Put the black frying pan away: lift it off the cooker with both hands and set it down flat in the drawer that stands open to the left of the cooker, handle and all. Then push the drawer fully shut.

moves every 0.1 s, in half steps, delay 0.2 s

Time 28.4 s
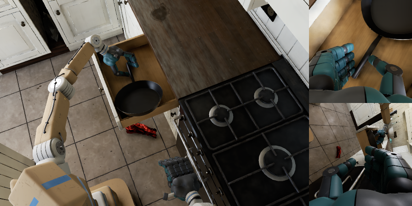C565 R507817318453545576516420557026t500472680i543524684m514524684r486524684l457524684e486837227 L452848473567572483446531422042t500538680i543470683m514470683r486470683l457470683e374793407

L502496480524520507500
L502496480524520507500
L501494482524520507500t500501501i500494501m500494501r500494501l500494501
L501494482523520505500t500497501i500499501m500499501r500499501l500499501
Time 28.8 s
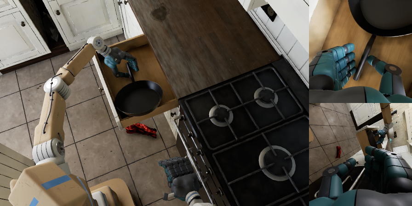C565 R507817318453545576516420557026t500472680i543524684m514524684r486524684l457524684e486837227 L453848470560579487434540436038t500536679i543472683m514472683r486472683l457472683e368792407

L500494483521520507500t500498500
L500496483519518507500t500499500
L500494486513512504500t500496500i500505500m500505500r500505500l500505500
L498496490507506501500i500505500m500505500r500505500l500505500
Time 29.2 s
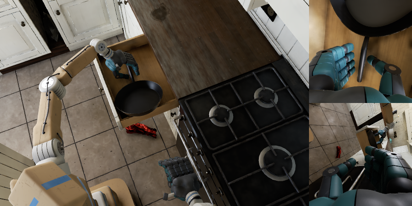C565 R507817318453545576516420557026t500472680i543524684m514524684r486524684l457524684e486837227 L454848467554584492423545455039t500535680i543470684m514470684r486470684l457470684e364790407

hold
Lt500496501
L497494497500500500500t500496500i500504500m500504500r500504500l500504500
Lt500496500i500505500m500505500r500505500l500505500
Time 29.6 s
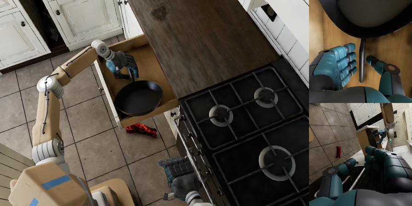C565 R507817318453545576516420557026t500472680i543524684m514524684r486524684l457524684e486837227 L454848466553585494421546460031t500532680i543475684m514475684r486475684l457475684e363789407

Lt500495500i500505500m500505500r500505500l500505500
Lt500495500i500505500m500505500r500505500l500505500
Lt500501500i500505500m500505500r500505500l500505500
Li500505500m500505500r500505500l500505500
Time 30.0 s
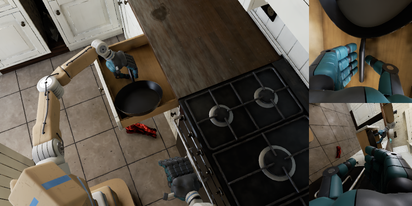C565 R507817318453545576516420557026t500472680i543524684m514524684r486524684l457524684e486837227 L454848466552585494421546460022t500528680i543480684m514480684r486480684l457480684e363789407

Lt500502500i500505500m500505500r500505500l500499500
Li500506500m500506500r500506500l500499500
Li500506500m500506500r500500499
hold
Li500506500m500506500
L497498494500500500500
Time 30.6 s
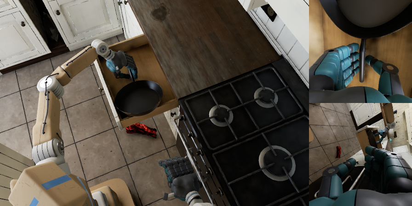C565 R507817318453545576516420557026t500472680i543524684m514524684r486524684l457524684e486837227 L454848466553585494421546461017t500528680i543485684m514485684r486485684l457485684e363789407

hold
Lr500499499
Li500506499m500502499
hold
Lt500494499i500504499m500504499r500504499l500504499
Lt500485495i500508497m500508497r500508497l500508497
Lt500477491i500511496m500511496r500511496l500511496
Lt500476490i500511495m500512495r500511495l500512495
Li500511496r500511496
hold
Li500511496r500511496
hold
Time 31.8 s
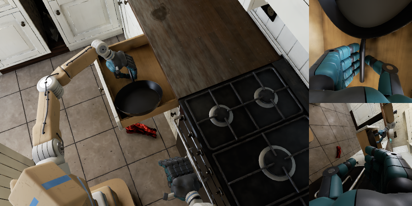C565 R507817318453545576516420557026t500472680i543524684m514524684r486524684l457524684e486837227 L454848466553585494420547462014t500527680i543487683m514487683r486487683l457487683e363789407

hold
L502496507500500500500
L506496520
L509496525500500500500
L509494525503502500500
L506494525503502500500
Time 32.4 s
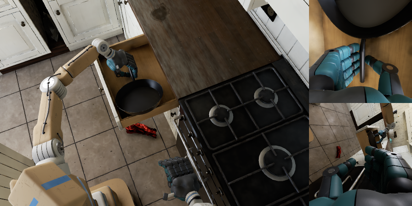C565 R507817318453545576516420557026t500472680i543524684m514524684r486524684l457524684e486837227 L455848470553585494420547463014t500527680i543487683m514487683r486487683l457487683e369792407

L503494523
L502494518501500501500
L500496517504500501500
L502496510506500503500
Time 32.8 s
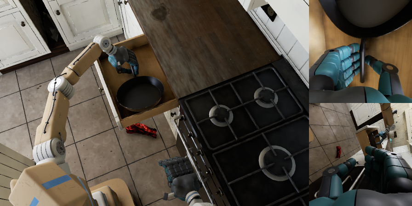C565 R507817318453545576516420557026t500472680i543524684m514524684r486524684l457524684e486837227 L456849476552585494419547465014t500527680i543487683m514487683r486487683l457487683e377793408

L499494504506500503500
L500492500504498501500
L500494500504498501500
L500494500504498501500
